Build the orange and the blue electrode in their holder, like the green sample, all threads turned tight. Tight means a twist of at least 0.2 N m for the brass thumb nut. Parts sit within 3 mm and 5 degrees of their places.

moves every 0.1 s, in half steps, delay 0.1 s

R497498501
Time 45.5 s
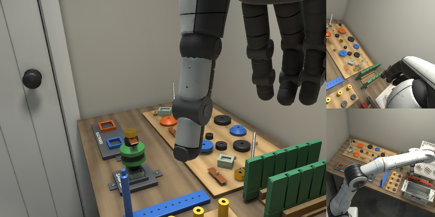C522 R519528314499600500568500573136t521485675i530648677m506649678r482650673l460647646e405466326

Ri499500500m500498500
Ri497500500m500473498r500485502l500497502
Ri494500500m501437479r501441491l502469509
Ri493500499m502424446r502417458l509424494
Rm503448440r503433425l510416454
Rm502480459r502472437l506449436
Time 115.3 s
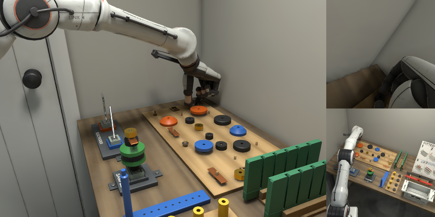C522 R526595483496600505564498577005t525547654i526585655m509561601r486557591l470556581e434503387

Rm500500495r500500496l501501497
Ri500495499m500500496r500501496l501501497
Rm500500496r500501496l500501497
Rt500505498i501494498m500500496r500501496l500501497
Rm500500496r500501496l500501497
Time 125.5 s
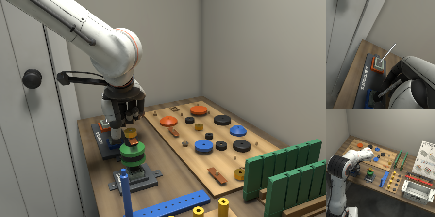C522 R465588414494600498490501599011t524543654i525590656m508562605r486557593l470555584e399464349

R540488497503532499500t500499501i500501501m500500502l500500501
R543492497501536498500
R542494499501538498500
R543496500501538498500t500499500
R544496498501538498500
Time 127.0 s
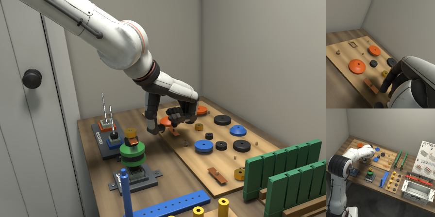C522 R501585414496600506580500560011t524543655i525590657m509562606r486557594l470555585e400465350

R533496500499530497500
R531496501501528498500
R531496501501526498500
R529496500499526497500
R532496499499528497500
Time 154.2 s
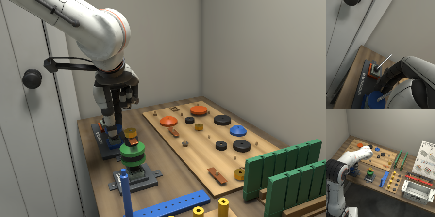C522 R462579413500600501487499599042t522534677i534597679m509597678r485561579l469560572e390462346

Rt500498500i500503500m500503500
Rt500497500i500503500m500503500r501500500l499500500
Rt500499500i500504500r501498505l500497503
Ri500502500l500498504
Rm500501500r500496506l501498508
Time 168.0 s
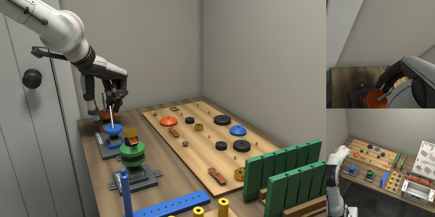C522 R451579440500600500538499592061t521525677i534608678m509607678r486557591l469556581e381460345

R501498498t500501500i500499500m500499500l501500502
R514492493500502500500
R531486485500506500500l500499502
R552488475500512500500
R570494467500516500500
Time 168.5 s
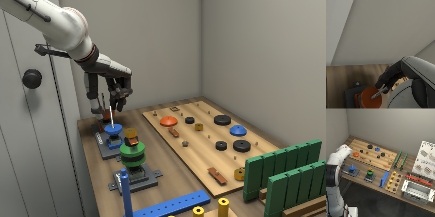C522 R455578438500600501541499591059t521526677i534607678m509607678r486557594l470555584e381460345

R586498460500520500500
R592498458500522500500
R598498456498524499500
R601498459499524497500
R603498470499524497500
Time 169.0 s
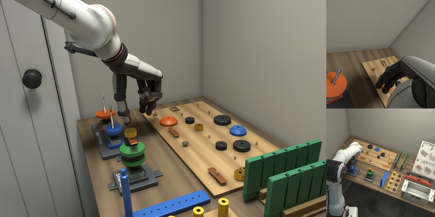C522 R479577428499600501558500581059t521526677i534607678m509607678r486557594l469555585e388461348

R605498485499524497500
R605498504499524497500
R605498518499522497500
R604498527499522497500
R605498530499524497500
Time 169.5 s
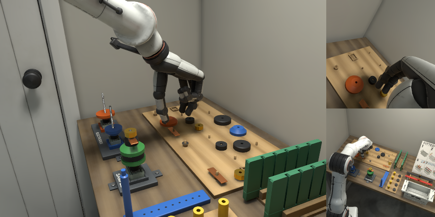C522 R508577427498600500574501567059t521526677i534607678m509607678r486557594l469555585e404467355

R600496530501524496500
R594496528501522496500
R581496526501518496500
R571496523501516496500
R559498519501514496500
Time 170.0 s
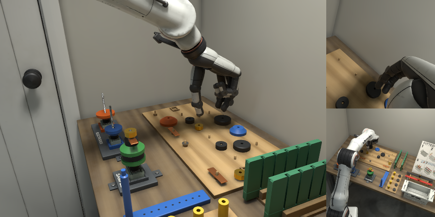C522 R533577435498600500586502551059t521526677i534607678m509607678r486557594l469555585e422478365

R550502516501512496500
R535508513
R519510508
R508506503
hold
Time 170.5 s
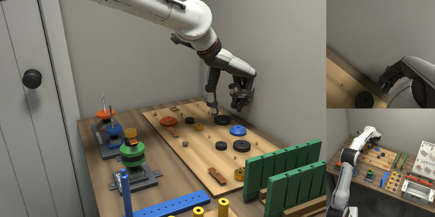C522 R544580438499600500589501545059t521526677i534607678m509607678r486557594l469555585e430486369

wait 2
R497498501
hold
R497498501
hold
R496496499
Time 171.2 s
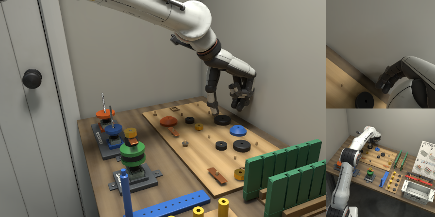C522 R544580438500600500589500545059t521526677i534607678m509607678r486557594l469555585e430486370

hold
R498498499
R499502502
R496512507500502500500
R490526515
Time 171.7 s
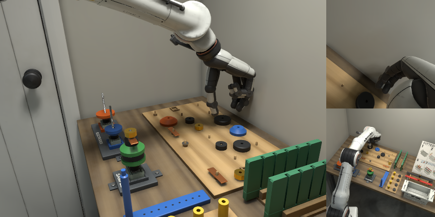C522 R544580439500600500589500545059t521526677i534607678m509607678r486557594l469555585e430486370

R489534517
R491532513
R494526506
R497520501
hold
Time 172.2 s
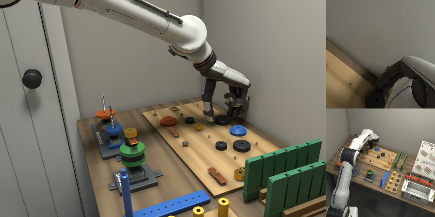C522 R542589442500600500590500544059t521526677i534607678m509607678r486557594l469555585e431488372

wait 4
R499500497
hold
Rt500501499
hold
hold
R500498500t500503500i500497500m500497500
Rt500504501i500495500m500495500
R499496502i500495500m500495500
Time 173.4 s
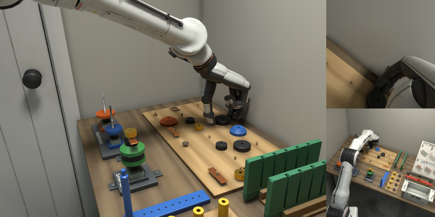C522 R542589442500600500590500544058t521527676i534606678m509606678r486557594l469555585e431489372

Rt500504500i500495500m500495500
Rt500505500i500495500m500495500
Rt500501500i500495500m500495500
Rt500503499i500499499m500499499
Rt500507498i499498499m500498498r500501497l501501498
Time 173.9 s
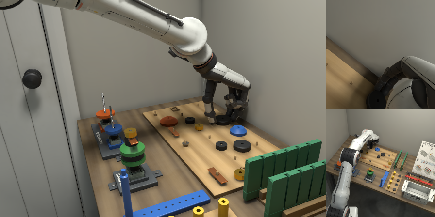C522 R542589442500600500590500544048t522530677i534599678m508599679r486557594l469555585e431489372

Rt501512498i499496499m500497498r500500496l501501496
R498498499m500496499r500500496
Rr500500496l501501496
Rt500509499i499494499r500500496l501501496
Rm500495499r500501496
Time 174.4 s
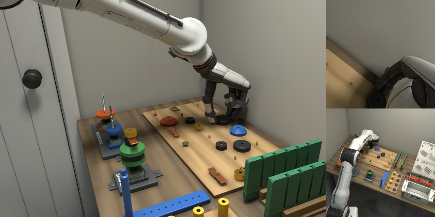C522 R542589442500600500590500544046t522532676i534600678m508599678r486557589l470556580e431489372

Rr500501496l500501497
hold
Ri500495499r499501496l500501497
hold
Rr499501497l500501497
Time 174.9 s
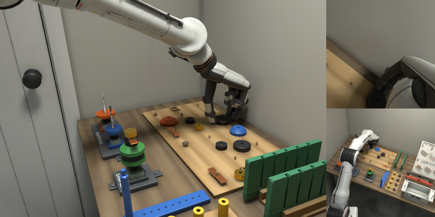C522 R542589442500600500590500544046t521531677i534599678m508599678r486558583l470558575e431489372

R498490499
R498482499r500502498
R498470499
R494462498
R478454497498496499500
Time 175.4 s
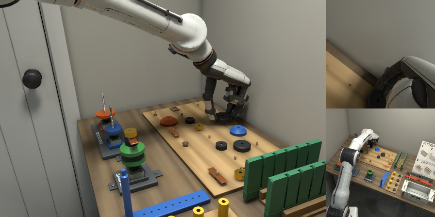C522 R542586442500600500590500544046t521531677i534599678m509599678r486560580l469559572e430488372

R457450496498490499500
R431456496499484502500
R411462494499478502500
R400466496499476502500
R398466495501474503500
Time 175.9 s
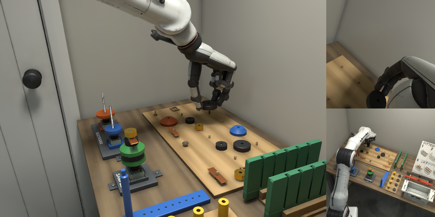C522 R528575441501600500584499554046t521531677i534599678m509599678r486560580l469559572e419477367

R395466496501474503500
R396466494501474503500
R396464494499474504500
R396464494499474504500
R396466494499474502500
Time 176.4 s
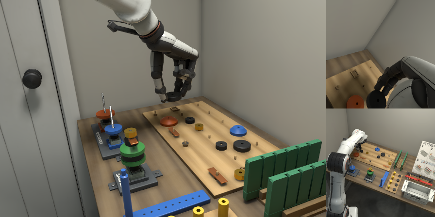C522 R501566440501600500569499572046t521531677i534599678m509599678r486560580l469559572e401466357

R398468495499474502500
R400466496499474504500
R405468495499476504500
R417472496499480504500
R427476495499482504500
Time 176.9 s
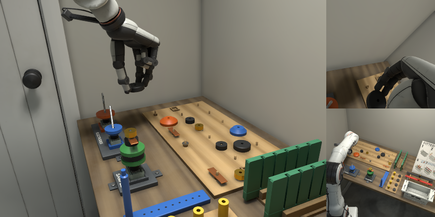C522 R474557439502600500550499586046t521531677i534599678m509599678r486560580l469559572e383461346

R438480496499484504500
R449486498499486504500
R463498498
R479508499
R491508499
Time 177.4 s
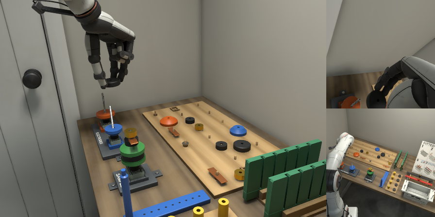C522 R458553438501600500539500592046t521531677i534599678m509599678r486560580l469559572e375460340

hold
hold
Rt501510498m500496499r500501499
hold
R492502502
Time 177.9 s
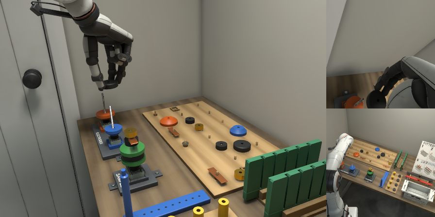C522 R457554438500600500539500592046t521531677i534599678m509599678r486560580l469559572e375460340

R480508506
R473512509501500498500
R473514509
R478514507
R488512504
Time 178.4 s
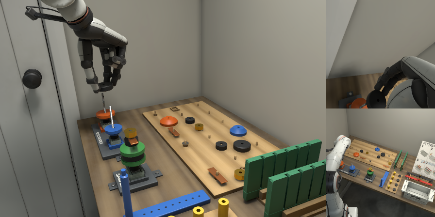C522 R452557440500600500539500592046t522532677i534599678m509599678r486561579l469559572e374460338

R494508501
hold
hold
hold
R501500498
R501502498
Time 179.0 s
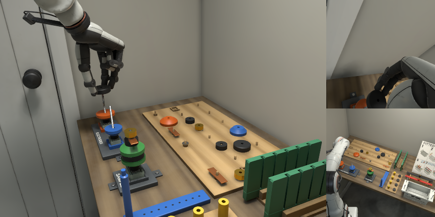C522 R450559441500600500539500592046t522532677i534599678m509599678r486561579l469559572e374460338

R499504497
R499504497
R501504498
R501506498
hold
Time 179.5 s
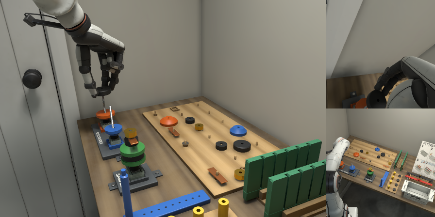C522 R451560440500600500539500592046t522532677i534599678m509599678r486561579l469559572e374460339

hold
hold
R500516500
R500532500
R499544497
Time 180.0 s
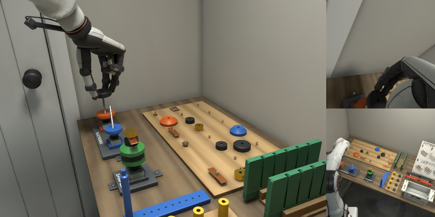C522 R451563441500600500539500592046t522532677i534599678m509599678r486561579l469559572e375460339

R501544498
R501540498
R499536497
R498526499
R500518500
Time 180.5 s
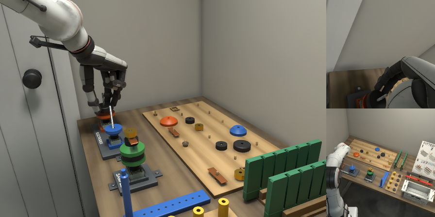C522 R451574440500600500539500592046t522532677i534599678m509599678r486561579l469559572e378460343

R501508498
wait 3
Rt501505499i500497499m500498499
Rt500501500i500499500m500499500
Rt500499500i500501500m500501500
Rt500499500i500502500m500502500
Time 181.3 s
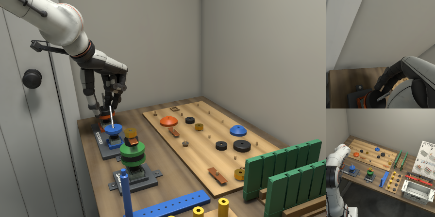C522 R451576440500600500539500592048t522530677i534600678m509599678r486561579l469559572e379460344

Rt500498500i500503500m500503500
Rt500497500i500503500m500503500
Rt500497500i500504500m500505500r500499501l500499501
Rr500498506l501498505
Rm500502500r500498505l500498504
Rr500498509l501498508
Rl500499505
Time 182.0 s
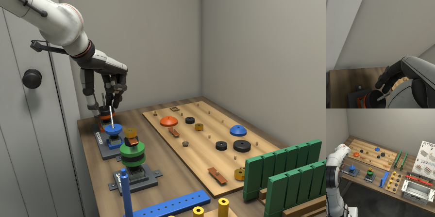C522 R451576440500600500539500592058t522527677i534606678m509606678r486559584l469557576e379460344

R498498499i499500500r500499506l500500504
R498494499l501500502
R498484499r500500503l501500502
R501482498l501500502
Rl500500502
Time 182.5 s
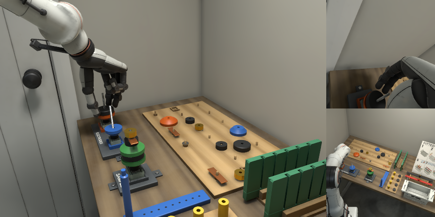C522 R451574440500600500539500592058t522527677i533606678m509606678r486557592l470556583e379460343

R499498497l500499501
hold
hold
R514492493t500501500
R533488486t500513498i500494499m500494498r500500499l501501499
R553492477t500502500i500498500m500498500r499500500l501500500
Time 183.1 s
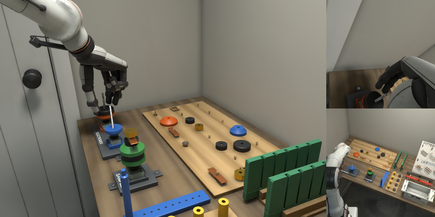C522 R452572440500600500539500592058t522527677i533606678m509606678r486557593l469555584e378460343

R567498470500498500500t500508499i500496500m500496499
R582502465t502524494i499488498m500488497r500501497l500500497
R592504462t500502500i500499500m500499500r500500501l500500501
R597506458t499490502l500500501
R598506456499498497500m500506502r500500502
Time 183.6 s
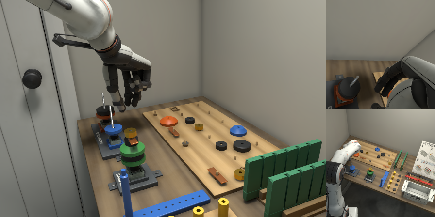C522 R471572432500600501538499593026t523547673i533595677m509595676r486557592l470556583e387461347

R597506458
R597504458
R597504458498500499500
R597504458498498499500
R596504460
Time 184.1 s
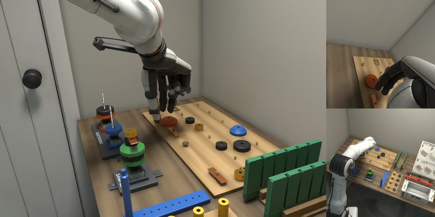C522 R498574421500600500536500593048t521532676i533601678m509601678r486557594l470555584e404466352

R596504460
R597504458499500497500
R594504459499498497500
R590504461
R586504463
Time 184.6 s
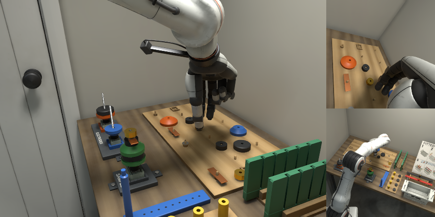C522 R525575410500600500534500594048t521532677i533601678m509601678r486557594l470555584e424476352

R573502469501500498500
R567502470
R554504476499498497500
R544506481
R528510490
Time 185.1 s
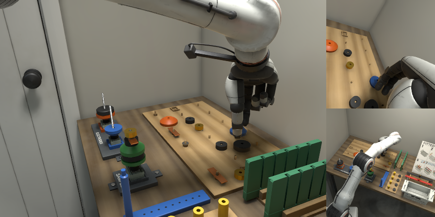C522 R545577402500600500533500594048t521532677i533601678m509601678r486557594l470555584e440490351

R517512492
R505508496
hold
R497498501
hold
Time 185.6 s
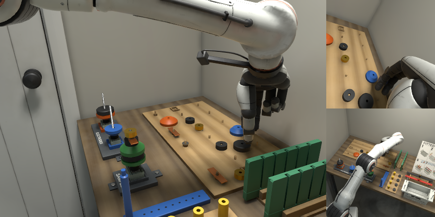C522 R550580400500600500533500594048t521532677i533601678m509601678r486557594l470555584e444494350

hold
hold
hold
R497496501
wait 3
R489512502
R481528504
R480536506
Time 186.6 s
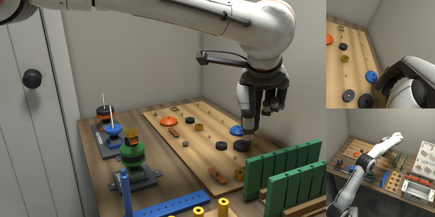C522 R549580400500600500533500594048t521532677i533601678m509601678r486557594l470555584e443493350

R486532503
R492526502
R494518501502502501500
R497508501
R498500499500500500500
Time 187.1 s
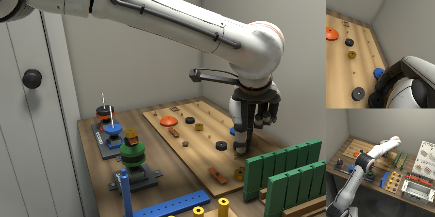C522 R546589401500600500533500594048t521532677i533601678m509601678r486557594l470555584e443493351

hold
hold
Rt500503500i500498500m500498500
Rt500505500i500496500m500496500
R499498502t500505500m500496500
Rt500505500i500496500m500496500
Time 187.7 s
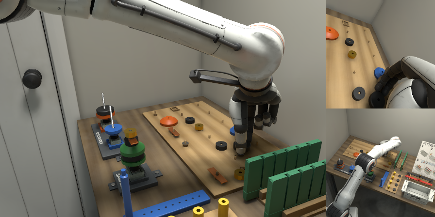C522 R546589401500600500534500594042t521535677i533598678m509598678r486557594l470555584e443493351

Rt500504500i500496500m500496500
Rt500499500i500496500m500501500
Rt500502500i500501500m501500500
Rt500506499i500499500m500498500r500500498l501500499
Rt501510498i500498499m500496499r500500496l501501496
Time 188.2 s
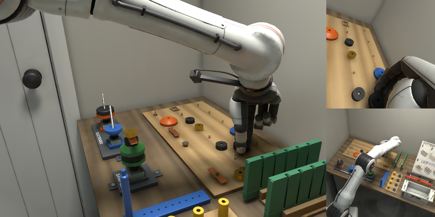C522 R547589402500600500534500594039t521536677i534596678m509597678r486557594l470555584e443493351

Ri500496499r500500496
Rt501510498i499495499m500495498r500500496l501501496
Rr500500496l501501497
Rr500500496l501501497
Rm500495499r500501496l500501497
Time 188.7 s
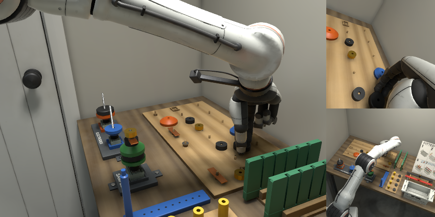C522 R547589402500600500534500594036t521538677i533595678m509596678r486557587l470557578e443493351

Rr500501496l500501497
hold
Rr499501496l500501497
hold
R497492501
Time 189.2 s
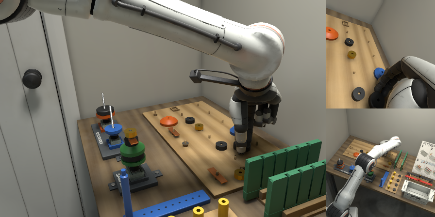C522 R547589402500600500534500594036t521538677i533595678m509596678r486559581l469559574e443493351

R497482501r500502499l500501499
R498470499
R496462499
R480456501500498500500
R461452505500494500500
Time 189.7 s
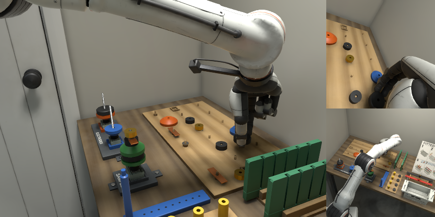C522 R546583402500600500534500594036t521538677i533595678m509596678r486560580l469560572e442492351

R436454511500490500500
R416462515499486502500
R404464516499482502500
R402464515499482502500
R403466513499482502500
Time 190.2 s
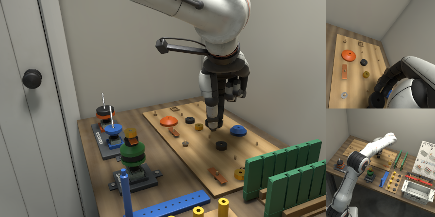C522 R526572405501600500522499598036t521538677i533595678m509596678r486560580l469560572e428479350

R402466515501482503500
R401464516501482503500
R402466515499482504500
R402466515498482503500
R402466515498484503500
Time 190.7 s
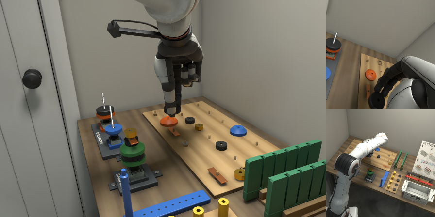C522 R500563409501600500506499600036t521538677i533595678m509596678r486560580l469560572e410468349

R406466515501484503500
R413468512501484503500
R423472512499486504500
R433476511499488504500
R444482509501490503500
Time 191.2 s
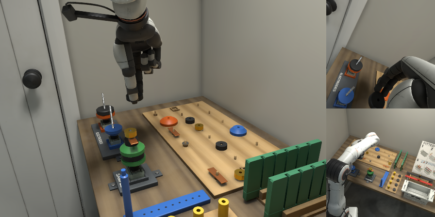C522 R477555412501600500492500600036t521538677i533595678m509596678r486560580l469560572e392462345

R452486507499492502500
R466498504
R480508501501498503500
R491508499
hold
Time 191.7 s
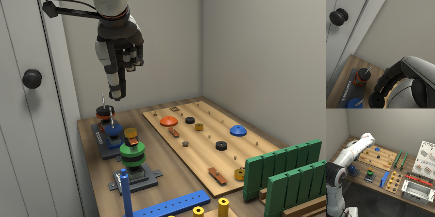C522 R467554414500600500487500599036t521538677i533595678m509596678r486560580l469560572e385461343

R500498500
hold
hold
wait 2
R501500498
hold
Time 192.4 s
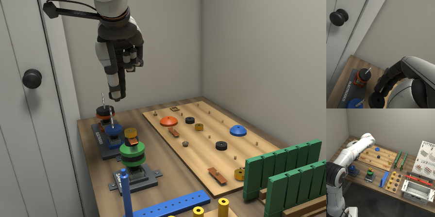C522 R467554414500600500487500599036t521538677i533595678m509596678r486560580l469560572e385461343

hold
hold
R488506497
R476512494501500498500
R473514494
R477512495501500498500
